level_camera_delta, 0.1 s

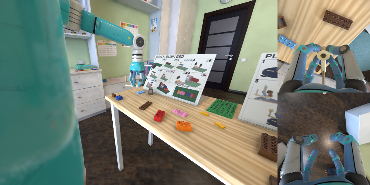R 560 87 -336, 7 100 -6, 93 -9 -36, 42, tips 0 -28 123, 28 0 123, 0 28 123, -28 0 123. L -8 152 553, -1 100 0, 49 0 -87, 23, tips 0 17 123, 18 0 122, 0 -20 123, -19 0 122. Base. Head 55 20. Camera 258, 0 34 94, 100 1 0

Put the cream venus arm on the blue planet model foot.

R500500500500500500499t500501500i500500500m500501500r500500500 L509473456499509500485t500487493i482500491m500519490r518500491 B500500500 E499500
